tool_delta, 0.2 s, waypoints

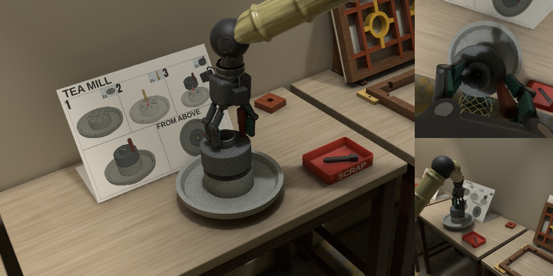R -11 683 1069, -7 100 -5, 87 9 49, 81. Camera 858, -5 54 84, 100 9 0

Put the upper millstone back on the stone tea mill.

R499502504501500500490
